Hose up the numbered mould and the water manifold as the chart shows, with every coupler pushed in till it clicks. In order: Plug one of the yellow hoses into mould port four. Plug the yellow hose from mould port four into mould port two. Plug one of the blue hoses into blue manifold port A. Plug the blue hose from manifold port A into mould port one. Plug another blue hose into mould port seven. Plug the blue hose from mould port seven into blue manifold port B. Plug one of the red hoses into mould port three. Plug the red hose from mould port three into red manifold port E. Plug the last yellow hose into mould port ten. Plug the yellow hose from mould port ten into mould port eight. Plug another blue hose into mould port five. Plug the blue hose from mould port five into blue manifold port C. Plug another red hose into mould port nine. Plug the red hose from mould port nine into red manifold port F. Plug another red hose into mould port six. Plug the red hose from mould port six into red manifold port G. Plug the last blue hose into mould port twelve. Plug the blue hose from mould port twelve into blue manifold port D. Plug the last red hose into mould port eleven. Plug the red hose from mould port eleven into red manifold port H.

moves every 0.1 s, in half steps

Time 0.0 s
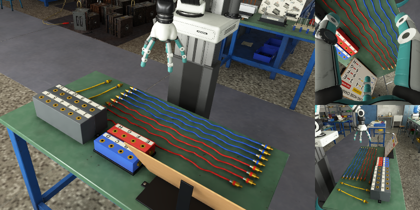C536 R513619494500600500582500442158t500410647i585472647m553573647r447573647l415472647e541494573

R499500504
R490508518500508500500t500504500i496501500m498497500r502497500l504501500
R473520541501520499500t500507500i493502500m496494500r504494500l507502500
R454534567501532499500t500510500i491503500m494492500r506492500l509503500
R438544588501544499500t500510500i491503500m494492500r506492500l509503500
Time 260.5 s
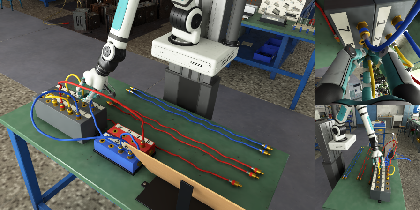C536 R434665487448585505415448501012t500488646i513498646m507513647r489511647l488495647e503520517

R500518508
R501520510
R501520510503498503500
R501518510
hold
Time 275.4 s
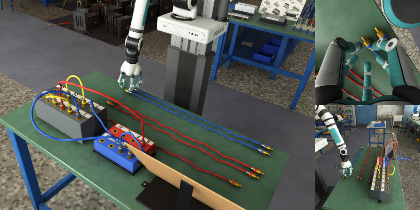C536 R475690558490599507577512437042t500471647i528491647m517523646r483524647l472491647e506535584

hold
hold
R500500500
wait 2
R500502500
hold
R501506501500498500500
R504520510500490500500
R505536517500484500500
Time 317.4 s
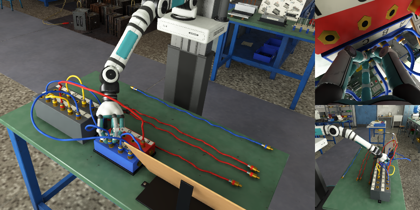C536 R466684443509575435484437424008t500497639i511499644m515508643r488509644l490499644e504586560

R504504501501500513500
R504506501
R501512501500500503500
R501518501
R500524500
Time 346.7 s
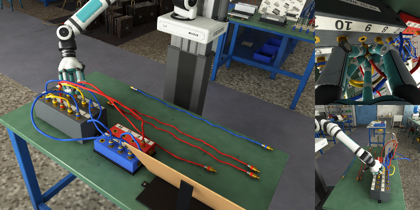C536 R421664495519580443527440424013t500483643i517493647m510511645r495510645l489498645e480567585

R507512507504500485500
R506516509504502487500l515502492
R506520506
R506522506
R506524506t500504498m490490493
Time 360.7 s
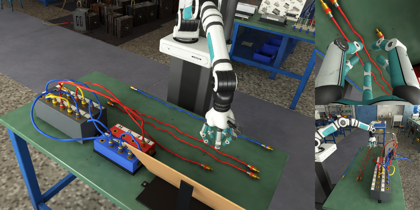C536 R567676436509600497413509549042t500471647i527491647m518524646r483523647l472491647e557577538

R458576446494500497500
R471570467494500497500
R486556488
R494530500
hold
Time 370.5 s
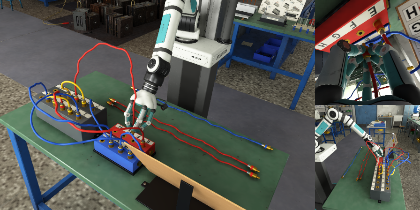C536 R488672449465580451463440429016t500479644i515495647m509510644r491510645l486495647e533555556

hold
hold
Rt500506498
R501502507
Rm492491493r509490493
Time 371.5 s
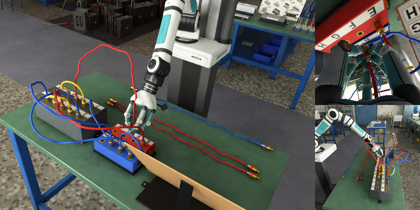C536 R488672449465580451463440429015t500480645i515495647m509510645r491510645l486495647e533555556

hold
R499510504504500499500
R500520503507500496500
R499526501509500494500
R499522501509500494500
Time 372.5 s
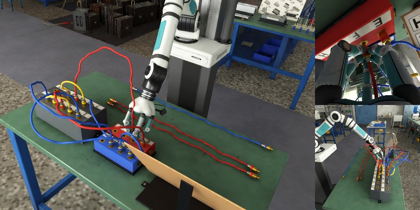C536 R487680448468584457460447425015t500480644i515495647m509510645r491510645l486495647e532560552

R501512504
hold
hold
hold
hold
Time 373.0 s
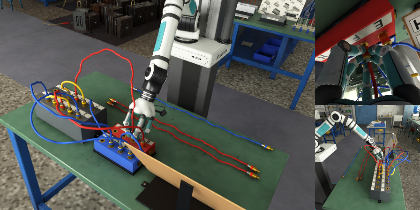C536 R487681448468584457460447425015t500480644i515495647m509510645r491510645l487495647e531561551

hold
hold
Rt500513493i474508482m486482486r515482485l526509482
R500506506501500501500t500522486i463512468m479473473r521473472l537512468
R500510506t500523485i461512465m478471470r522471469l539513465
R501514504
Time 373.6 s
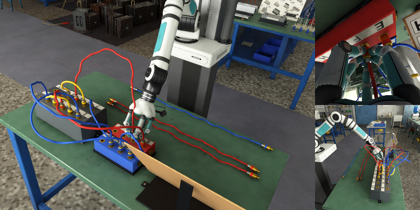C536 R488682449468584457461447425013t500482644i514497646m508509644r491509645l487496647e532561551

R500516503t500522485
R499518504
R499522504r523472469
R499526504
hold
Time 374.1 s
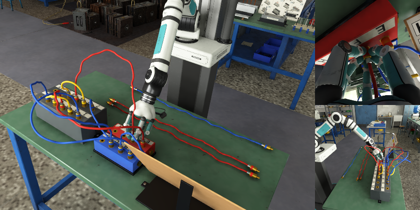C536 R488684448468584457461447425013t500483643i514497646m508510644r492510645l487497646e531562550

R500518506
hold
hold
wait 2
R499512504
R499508504
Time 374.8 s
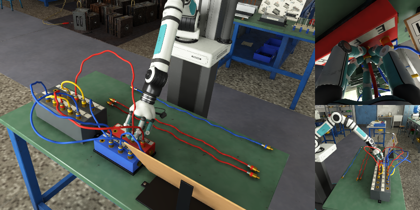C536 R488684448468584457461447425013t500483643i514497646m508510644r492510645l487497646e531562550

R499504504
R499500504
R499498504
hold
R500496506
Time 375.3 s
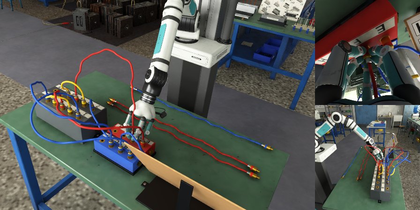C536 R488683448468585458461447425013t500482643i514497646m509510644r492509645l487497646e531562550

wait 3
R500498503t500521486i462511467m478472471r522472470l538512466
Rt500515491i471508477m483479480r517479480l529509476
Rt500504499i491502493m495495495r505495495l508502493
Rt500495503i506497499m504508501r496508501l492497499
Rt500495503i508496500m505510502r494510502l490497500
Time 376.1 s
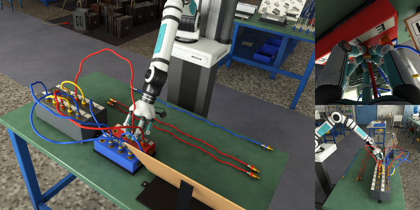C536 R488683448468585457461447425016t500480644i516496646m509511644r491511645l485496646e531562550

Rt500495503i509496501m506510502r494511502l490496501
Rt500496502i506498501m504506502r495509502l494498501
Ri502499501m501501501l498499501
Ri499500500l501500500
hold
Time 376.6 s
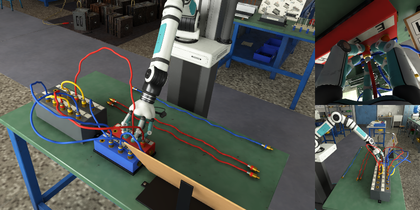C536 R487683448468584457461447425034t500477646i523492647m514520647r484523647l477492647e531562550

Rt500497502r501500500
Rr501499500
R500498506t500494502i502500500m501502500r500499500l498500500
R500476506503500497500t500489502i505499500m503504500r498503500l495498500
R503454509506500497500t500489501r497503500
R514444526510500496500t500495499
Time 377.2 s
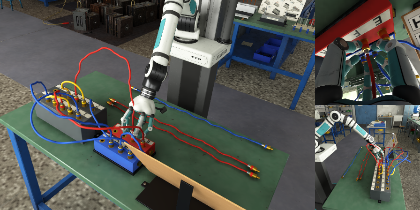C536 R488677450469586460460450423044t500467648i527492646m516522647r482525647l474491646e532559552

R528452551516500493500t500502498l498500500
R543466573520500492500t500504499r501499500
R555480589524500490500
R565486599526500492500
R568490604524498493500r501498499
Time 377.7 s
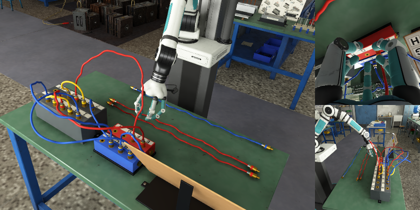C536 R502670471476594478457469415042t500471647i527491646m517523647r483524647l472491646e538547563

R549500611527488493500r500499499
R522506612530476493500
R480512594530464491500
R444518574528454489500
R421522565526446489500
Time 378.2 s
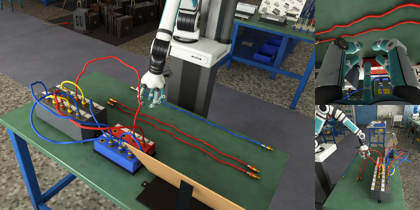C536 R499673496486599497485495401042t500471647i527491647m517523647r483523646l472491646e536542572

R413524565521440490500
R408524569516436490500
R407524574513434493500
R404524574509434497500
R404524574507432499500
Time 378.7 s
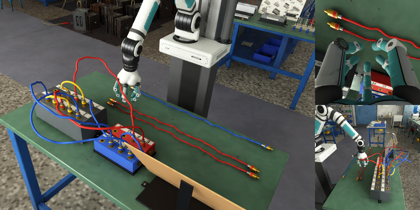C536 R474680515493600503544506410042t500471647i527491647m517523647r483523646l472491646e523545574

R407526574508432500500
R411530569511436500500
R427534557511446500500
R454544536507466502500
R479540518503484503500
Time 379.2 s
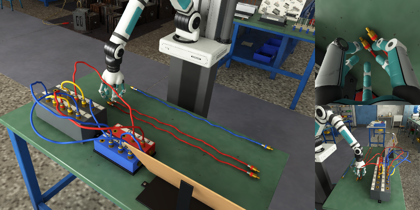C536 R456689529491599507579511440042t500471647i527491647m517523647r483523646l472491646e511550575

R494520506500494503500
R500504503
hold
hold
hold
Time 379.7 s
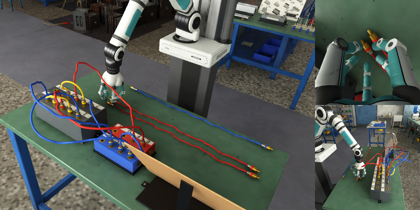C536 R455691529490599507580512441042t500471647i527491647m517523647r483523646l472491646e510551574

hold
R501498499
hold
hold
hold
R496518490500502500500
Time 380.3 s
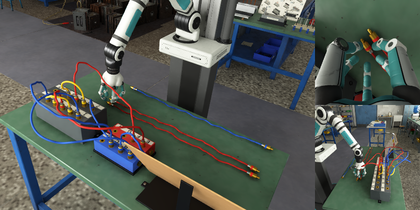C536 R455691529490599507580512441042t500471647i528491647m517523647r483523646l472491646e510551574

R493534482
R493536487500502500500
R494526497
R497518503
R499518504
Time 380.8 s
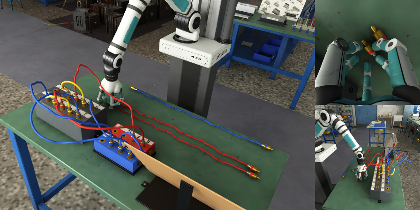C536 R454698526490599507579512440041t500471647i527491647m516523646r483523646l472491646e506557570

R493514498
R490510493m502501501
R487508490m501502501
R490506490m500503501
R492502491m499504502
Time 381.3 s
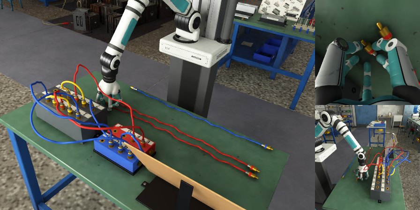C536 R452699523491599507579512440042t500471647i528491647m519521645r483523646l472491646e505559569

R496494493m498505502
R501482499m497505502
R506472506
R508464514m499502501
R507464518m500499500
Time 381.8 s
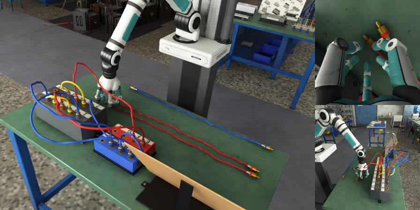C536 R452692524490599507579512440043t500471647i528491647m516526647r483523646l472491646e507555571

R504478513m501498499
hold
hold
R504516510500488500500
R507532518500478500500
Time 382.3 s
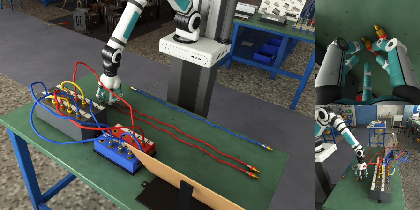C536 R453693526490599507582512445042t500471647i528491647m517524646r483523646l472491646e508554572

R504532516500484500500
R501520507
R500512503
R500512503
R500510503
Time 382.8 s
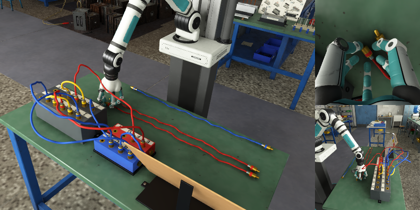C536 R453698527489599506585512449042t500471647i528491647m517524646r483523646l472491646e506556571

R499506504
R497506503
R497506503
R500504503
hold
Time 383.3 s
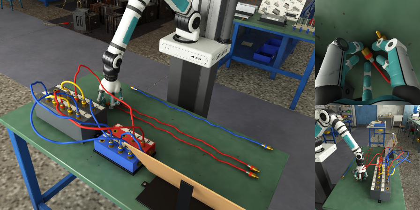C536 R453699527489599506585512448042t500471647i527491646m517524646r483523646l472491646e506557571

Ri500499500
hold
Rt500502500i499500500m499499500r501500500l501500500
R500504503t500505500i496502500m497496500r503497500l504501500
R500506503
R501504501500500500500t500505500i496502500m497496500r502497500l505501500
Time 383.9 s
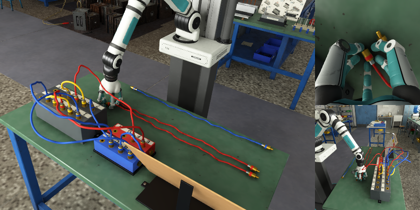C536 R452700528489599506585512448035t500475647i524492646m515521646r485521646l475492647e505557570

R501502501t500505500i495501500m497496500r502497500l505501500
Rt500505500i495501500m497496500r502497500l505501500
R503502503501500501500t500505500i495501500m497496500r502497500l505502500
R503500503507500510500t500501500i495502500m497496500r502496500l505502500
R504500501512500519500i495502500m501500500r500501500l505502500
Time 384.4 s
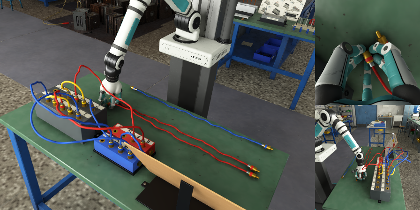C536 R453700528484598510584519449026t500479647i518494647m512516647r487518647l482494647e506557570

R507498499518500530500i495502500m501501500r500501500l505502500
R507498499523500539500i495502500l505502500
R509500497526500544500t500502499i498500499m499499499r501500500l502500499
R509500497528500546500t500503499i496501498m497497499r502498499l503501498
R507500499528500546500r502498499
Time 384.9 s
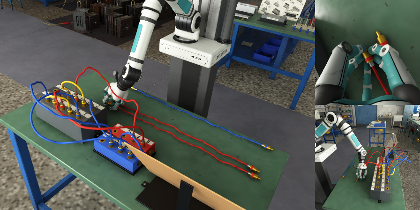C536 R454699527451582530570557458025t500480647i515495647m512516647r487517646l485495647e514561559

R507500499528500546500
R507500499528500546500
R506496497528500546500t500502499i497500498l503500498
R504492499528500546500r501501500
R504490499525500543500
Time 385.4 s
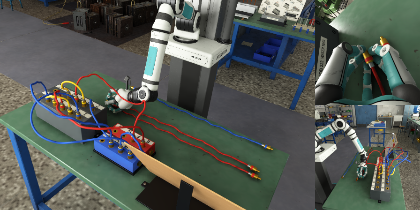C536 R454696526425547546540588476023t500480647i515496647m511515646r488516645l485496646e521575545

R504492501517500529500m499498499r501499500l504500499
Rt500502499
R500498503
Rm499499499
hold
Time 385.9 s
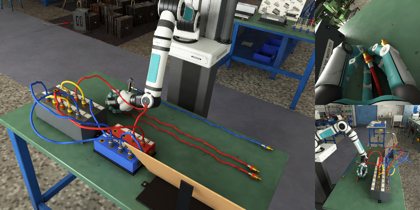C536 R455695526421538548532593480022t500481646i515496646m511514646r488516646l485496647e522580542

hold
Rt500503499i495501498m498497499r502498499l505501497
Rt500506497i490502495m495493496r505494496l510502494
Rt500510495i485504491m492489493r508490493l515504491
Ri485504491l515504491
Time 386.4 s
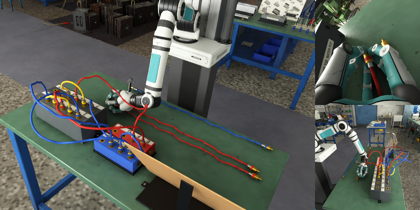C536 R455695526421538548532593481017t500484645i514496646m510512645r490513644l486496646e523580542

hold
hold
R500504503492500489500t500505498i489503494m494493496r504495497l512502494
R499508504485500476500t500504498i491502495m496495497r503497498l509502495
R497508506481500469500t500502499i493501497m497497498r502498499l507501497
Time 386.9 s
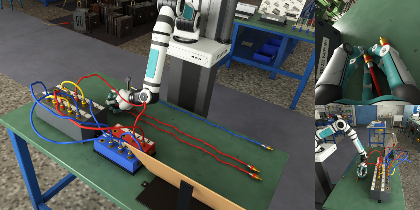C536 R455697526426550545542587474017t500484645i514496646m510512645r490514644l485497646e522577544

R497510503479500464500i494501497m498498498r501499499l506501497
R500510503479500467500t500501500i495501498m498498499r501499500
R499510504482500473500m498499499r501501500l505501498
R499508504490500484500i496500498
Rt500501499m499501500r501503501l504501498
